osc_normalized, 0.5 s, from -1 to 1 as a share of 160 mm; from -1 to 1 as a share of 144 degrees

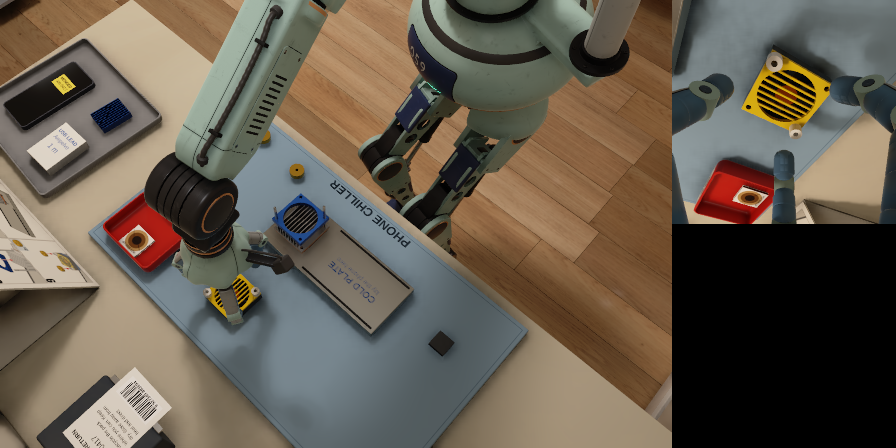R 570 233 63, 0 0 -100, 96 27 0, 75, tips 0 -48 146, 38 22 146, -39 23 146. Base. Camera 602 598 888, -23 -40 -89, -86 51 -1

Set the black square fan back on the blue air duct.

[0.001, 0.003, -0.160, 0.000, 0.000, 0.000, -0.15, 0.000, -0.009, 0.003, 0.022, 0.013, 0.003, -0.022, 0.013, 0.003, 0.000, 0.000, 0.000]
